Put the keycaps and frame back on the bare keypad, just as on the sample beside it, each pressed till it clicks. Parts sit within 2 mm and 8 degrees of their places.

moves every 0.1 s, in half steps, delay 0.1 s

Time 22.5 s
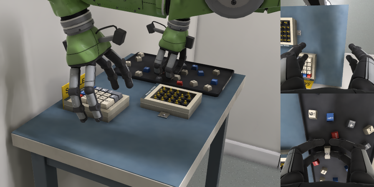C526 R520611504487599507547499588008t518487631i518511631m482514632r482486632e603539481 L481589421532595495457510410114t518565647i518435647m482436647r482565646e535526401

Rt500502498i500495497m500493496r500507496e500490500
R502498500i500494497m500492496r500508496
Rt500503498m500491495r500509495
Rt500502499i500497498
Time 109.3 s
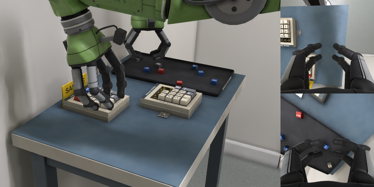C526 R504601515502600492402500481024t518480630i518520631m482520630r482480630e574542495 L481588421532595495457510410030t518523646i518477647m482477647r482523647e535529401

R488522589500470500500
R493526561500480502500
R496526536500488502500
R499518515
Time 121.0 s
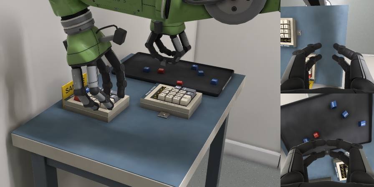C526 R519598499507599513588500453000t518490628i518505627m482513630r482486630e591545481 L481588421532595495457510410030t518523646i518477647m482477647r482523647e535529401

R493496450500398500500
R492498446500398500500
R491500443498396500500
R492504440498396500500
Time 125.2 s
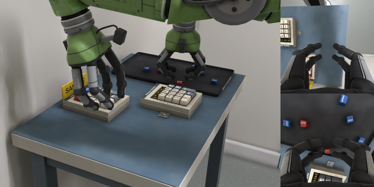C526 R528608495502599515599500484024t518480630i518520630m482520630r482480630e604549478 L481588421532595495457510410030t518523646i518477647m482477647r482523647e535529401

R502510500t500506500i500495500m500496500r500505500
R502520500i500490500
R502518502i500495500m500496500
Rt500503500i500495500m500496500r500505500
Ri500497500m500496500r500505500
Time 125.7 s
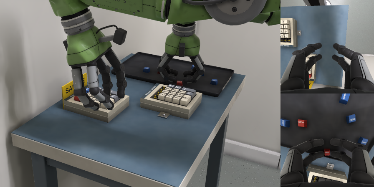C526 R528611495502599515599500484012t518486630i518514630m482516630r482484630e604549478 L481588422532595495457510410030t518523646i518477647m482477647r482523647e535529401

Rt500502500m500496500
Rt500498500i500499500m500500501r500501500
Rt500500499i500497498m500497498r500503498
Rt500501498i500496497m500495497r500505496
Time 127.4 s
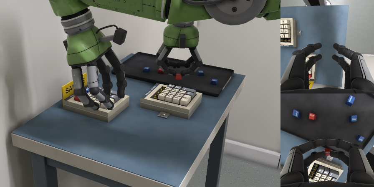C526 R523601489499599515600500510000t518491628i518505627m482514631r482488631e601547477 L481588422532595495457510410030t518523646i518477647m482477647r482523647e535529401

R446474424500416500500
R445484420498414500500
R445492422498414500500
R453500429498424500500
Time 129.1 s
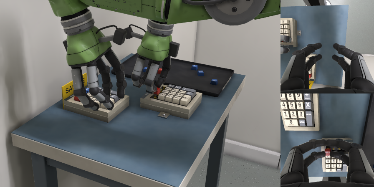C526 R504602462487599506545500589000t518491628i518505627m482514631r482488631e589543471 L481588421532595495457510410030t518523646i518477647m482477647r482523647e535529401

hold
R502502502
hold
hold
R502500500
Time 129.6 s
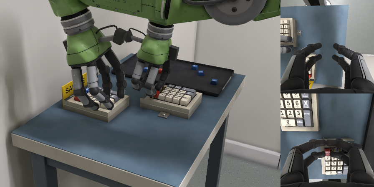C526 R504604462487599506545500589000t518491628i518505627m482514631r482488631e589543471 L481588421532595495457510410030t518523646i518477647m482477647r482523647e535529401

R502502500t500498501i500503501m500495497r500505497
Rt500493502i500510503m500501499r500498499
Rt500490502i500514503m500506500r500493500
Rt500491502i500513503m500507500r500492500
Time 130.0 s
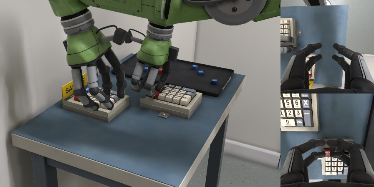C526 R504604462487599506545500589015t518483630i518514630m482516630r482485630e588543471 L481588421532595495457510410030t518523646i518477647m482477647r482523647e535529401

R502496502t500495501
R512488508m500502500
R522480517r500499500
R542478531502502500500
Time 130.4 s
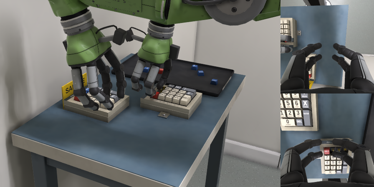C526 R506602463487599506545501589024t518480631i518520631m482520630r482480631e591544472 L481589421532595495457511410030t518523646i518477647m482477647r482523647e535529401

R559482542
R576488556
R587492566
R592498571500502500500
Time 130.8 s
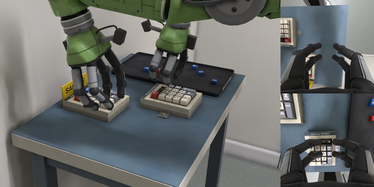C526 R520599474487599507546500589024t518480631i518520631m482520630r482480631e605546476 L481588421532595495457511410030t518523646i518477647m482477647r482523647e535529401

R592504569
R592510569
R591516567
R579522560
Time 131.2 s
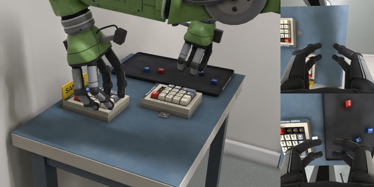C526 R538601489486599506547501588024t518480631i518520631m482520630r482480631e624546476 L481588422532595495457511410030t518523646i518477647m482477647r482523647e535529401

R565528549
R544532533
R527530518
R512518508
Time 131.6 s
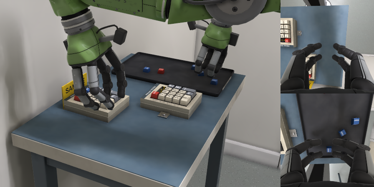C526 R548607496486599507547501589024t518480631i518520631m482520630r482480631e632546474 L481588422532595495457510410030t518523646i518477647m482477647r482523647e535529401

hold
R502500500500502500500
hold
hold
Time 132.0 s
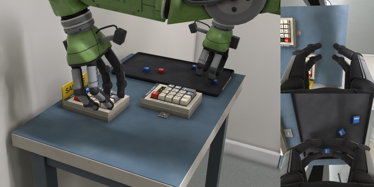C526 R549608496487599507547500588024t518480631i518520631m482520630r482480631e632547474 L481588422532595495457510410030t518523646i518477647m482477647r482523647e535529401

R502510500t500503500i500497500m500497500r500503500
R500520500t500506500i500495500m500495500r500505500
R500516500i500495500
R500506500i500495500m500495500r500505500
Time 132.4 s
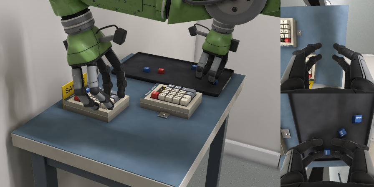C526 R548611496487599507547500588016t518485631i518516631m482516630r482483631e632547474 L481588422532595495457510410030t518523646i518477647m482477647r482523647e535529401

Rt500503500i500495500m500495500r500505500
R502498500500502500500i500495500m500495500r500505500
Rt500503500i500497500m500499500r500501500
Rt500499499i500498498m500497498r500503498
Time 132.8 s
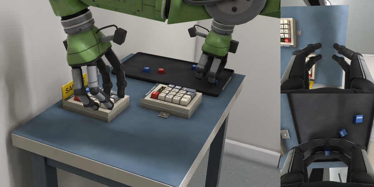C526 R548611496487599507548500588007t518488631i518511631m482513631r482486631e632547474 L481588422532595495457510410030t518523646i518477647m482477647r482523647e535529401

R502500500t500501498i500496497m500494496r500506496
hold
Ri500497498r500506497
Rt500501499i500498499m500493497r500507497
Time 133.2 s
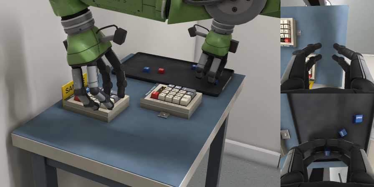C526 R548611496487599507548500588003t518489629i518507628m482513630r482487630e632547474 L481588421532595495457510410030t518523646i518477647m482477647r482523647e535529401

Rt500502499i500498499m500492496r500508496
Ri500497499r500509496
Ri500498499
R502500500
R502498500
R502494500
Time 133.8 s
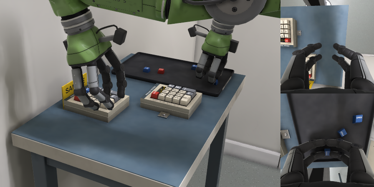C526 R548611496487599507548500588000t518490628i518505627m482513630r482487631e632547474 L481588422532595495457510410030t518523646i518477647m482477647r482523647e535529401

R502488500
R495474497500506502500
R488464491500516500500
R470458478500538500500
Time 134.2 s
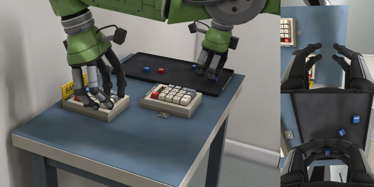C526 R547606496487599508552500585000t518490628i518505627m482513630r482487631e631547475 L481588422532595495457510410030t518523646i518477647m482477647r482523647e535529401

R451458466500558500500
R439466459500572500500
R434474452500582500500
R433482448500586500500
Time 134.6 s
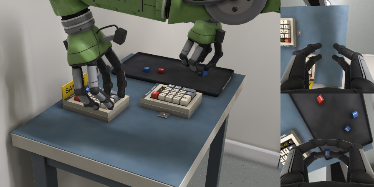C526 R536599488492599513586500551000t518490628i518505627m482513630r482487631e617547477 L481588422532595495457510410030t518523646i518477647m482477647r482523647e535529402

R432488446500586500500
R434494443498586500500
R436498443498584500500
R443502447498576502500
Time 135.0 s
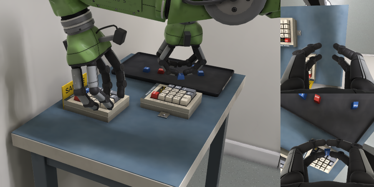C526 R522598476502599515600500492000t518490628i518505627m482513630r482487631e597545474 L481588421532595495457510410030t518523646i518477647m482477647r482523647e535529401

R453506455500564502500
R466510469500548502500
R479512478498532500500
R491510490498516500500
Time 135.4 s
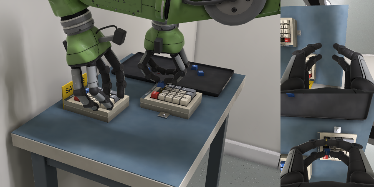C526 R513601468507599514590500455000t518490628i518505627m482513630r482487631e586544472 L481588421532595495457510410030t518523646i518477647m482477647r482523647e535529401

R499502496498506502500
hold
hold
hold
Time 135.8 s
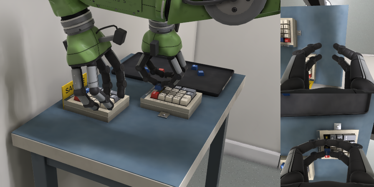C526 R513601468507599513589500454000t518490628i518505627m482513630r482487631e585544471 L481588421532595495457510410030t518523646i518477647m482477647r482523647e535529401

R502510502
R502518502
R502514500
hold
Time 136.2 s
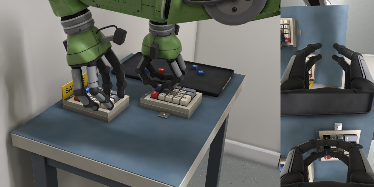C526 R513603468507599513589500454000t518490628i518505627m482513630r482487631e585545471 L481588421532595495457510410030t518523646i518477647m482477647r482523647e535529401

hold
R502498502
Rr500508495
R502500502t500498501i500503501m500495497r500505497
R502502502t500493502i500510503m500502499r500498499
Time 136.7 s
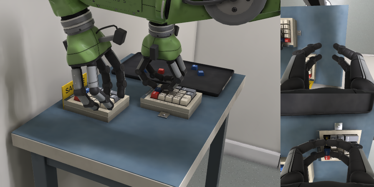C526 R513603468506599513589500455000t518490628i518505627m482513630r482487631e585545471 L481588421532595495457510410030t518523646i518477647m482477647r482523647e535529401

R502502502t500490502i500514503m500506500r500494499
Ri500512503m500507501r500493500
Rm500506501
R505494503
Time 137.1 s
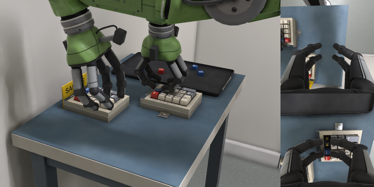C526 R513604468506599513589500454022t518480630i518519630m482519630r482481630e585545472 L481588421532595495457510410030t518523646i518477647m482477647r482523647e535529401

R510488510500496500500
R517480523500492500500
R530480540500486500500
R544482558500482500500
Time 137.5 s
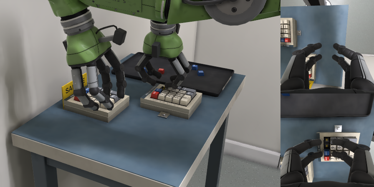C526 R515601471506599513591500458024t518480630i518519631m482520631r482480630e589545473 L481588421532595495457511410030t518523646i518477647m482477647r482523647e535529401

R556488575500476500500
R565492588500472500500
R568498593502470498500
R568504593502468498500
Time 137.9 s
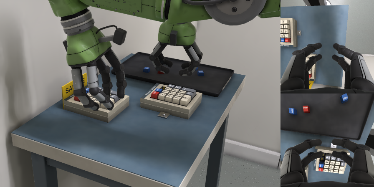C526 R526599487503599514597501475024t518480630i518519631m482520631r482480630e603547478 L481588421532595495457511410030t518523646i518477647m482477647r482523647e535529401

R566510592502468500500
R566516590502470500500
R557522577502474500500
R547528563502478500500
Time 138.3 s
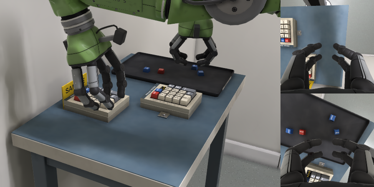C526 R540601506500599514600500497024t518480630i518519631m482520631r482480630e615548478 L481588422532595495457511410030t518523646i518477647m482477647r482523647e535529401

R532532542502486500500
R518530525502492500500
R507518511
hold
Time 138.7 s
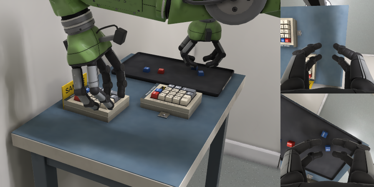C526 R545608514499599514600500506024t518480630i518519631m482520631r482480630e618549478 L481588422532595495457510410030t518523646i518477647m482477647r482523647e535529401

hold
hold
R504500499
R502502500t500504500i500497500m500497500r500503500
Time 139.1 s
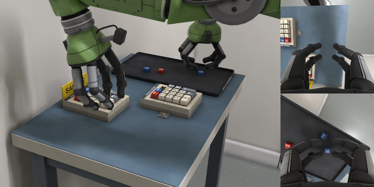C526 R545608514499599515600500506024t518480630i518519631m482520631r482480630e618549478 L481588422532595495457510410030t518523646i518477647m482477647r482523647e535529401

R502512500t500506500i500495500m500495500r500505500
R502518500
R502516500t500504500i500495500m500495500r500505500
Ri500495500m500495500r500505500
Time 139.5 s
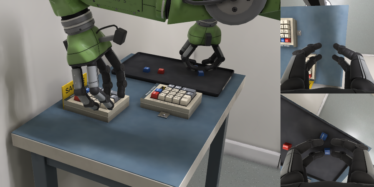C526 R545611514499599515600500506014t518485630i518515631m482516631r482484630e618550478 L481588422532595495457510410030t518523646i518477647m482477647r482523647e535529401

Rt500502500m500495500r500505500
Rt500503500i500497500
Rt500499499i500498498m500497498r500502498
Rt500501498i500496497m500494496r500505496
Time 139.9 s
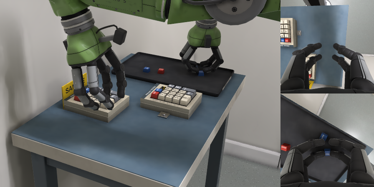C526 R545611514499599515600500506007t518488630i518511631m482513632r482487631e618550478 L481588422532595495457510410030t518523646i518477647m482477647r482523647e535529401

Rt500501498i500494496m500492495r500508495
Rt500503498
Rm500492496
hold
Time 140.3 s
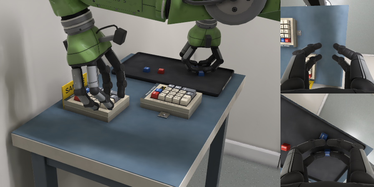C526 R545611514499599515600500506000t518490628i518505627m482513631r482486630e618550478 L481588422532595495457510410030t518523646i518477647m482477647r482523647e535529401

hold
R502494500
R502486500500502500500
R498472492500510500500
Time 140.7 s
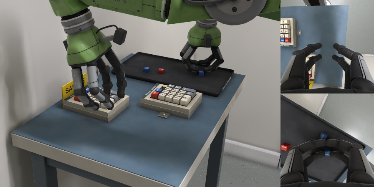C526 R545610514499599515600500506000t518490628i518505627m482513631r482486630e618550478 L481588422532595495457510410030t518523646i518477647m482477647r482523647e535529401

R494462483500524500500
R482458467500548500500
R474462450500570500500
R467470436500584500500
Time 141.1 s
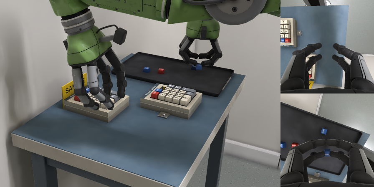C526 R542602508504599515597500474000t518490628i518505627m482513631r482486630e614548479 L481588422532595495457510410030t518523646i518477647m482477647r482523647e535529401

R464476430498592500500
R461482427498594500500
R460488425498596500500
R460492423500594500500
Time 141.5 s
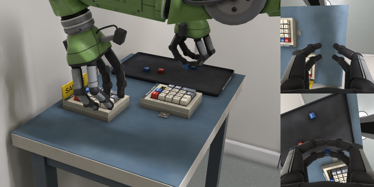C526 R534598493512599509560501420000t518490628i518505627m482513631r482486630e603548479 L481588422532595495457510410030t518523646i518477647m482477647r482523647e535529401

R457494422498594500500
R455498420498596500500
R454500422498594500500
R457504430498584500500
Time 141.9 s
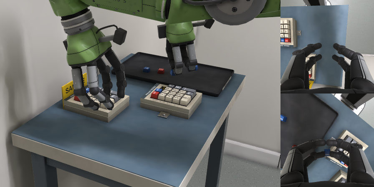C526 R523598474515599499490501401000t518490628i518505627m482513631r482486630e591548477 L481588421532595495457510410030t518523646i518477647m482477647r482523647e535529401

R462506443498572502500
R472510457498554502500
R481512471498538502500
R493508485498520500500
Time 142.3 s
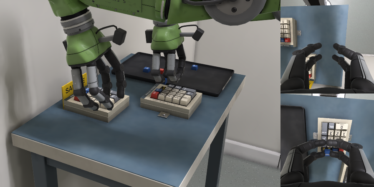C526 R518600466514599494458501409000t518490628i518505627m482513631r482486630e586549475 L481588421532595495457510410030t518523646i518477647m482477647r482523647e535529401

hold
hold
R502500502500500502500
hold
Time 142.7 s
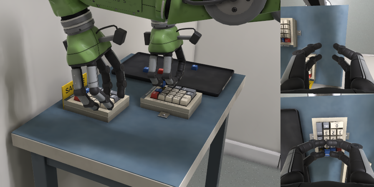C526 R517601466513599493454500411000t518490628i518505627m482513631r482486630e586549475 L481588421532595495457510410030t518523646i518477647m482477647r482523647e535529401

hold
R504502501
R504506501
R504510501
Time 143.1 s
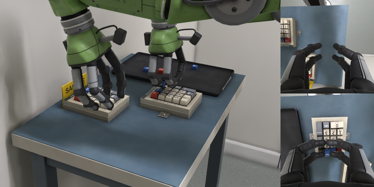C526 R517602466513599493454500411000t518490628i518505627m482513631r482486630e586549475 L481588421532595495457510410030t518523646i518477647m482477647r482523647e535529401

R502512502
hold
R502502500
hold
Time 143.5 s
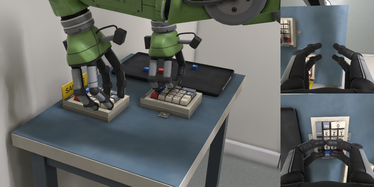C526 R517603466513599493454500411000t518490628i518505627m482513631r482486630e586550475 L481588421532595495457510410030t518523646i518477647m482477647r482523647e535529401

hold
R502500502
R502502502t500498501i500503501m500495497r500505497
Rt500493502i500510503m500502499r500499499
Rt500490503i500514504m500506500r500494500
Ri500512503m500507500r500493500
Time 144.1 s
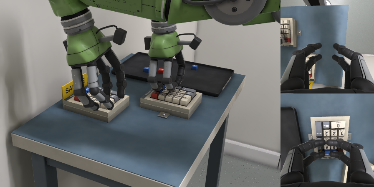C526 R517604466513599493454500411008t518486629i518510628m482513630r482486630e586550475 L481588421532595495457510410030t518523646i518477647m482477647r482523647e535529401

R502494502r500494501
R501486512
R498478527
R495478550
